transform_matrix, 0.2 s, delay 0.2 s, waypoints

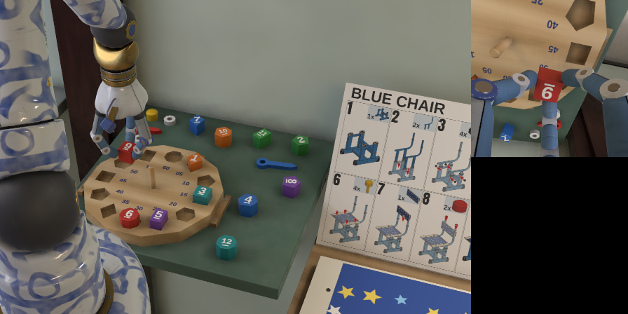R 462 77 83, 2 2 -100, 34 94 2, 29, tips 0 -22 147, 21 11 147, -18 11 146. Base. Camera -544 -453 935, 75 24 -62, 30 -95 0
matrix: -0.941 0.337 0.017 0.462 0.337 0.941 0.015 0.077 -0.011 0.020 -1.000 0.083; gripper: 0.029; thumb: 0.000 -0.022 0.147; index: 0.021 0.011 0.147; middle: -0.018 0.011 0.146
base: 0.000 0.000 0.000

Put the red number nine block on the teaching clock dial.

matrix: -0.957 0.291 0.017 0.436 0.291 0.956 0.021 0.115 -0.010 0.026 -1.000 0.063; gripper: 0.014; thumb: 0.000 -0.018 0.145; index: 0.015 0.008 0.144; middle: -0.012 0.007 0.144
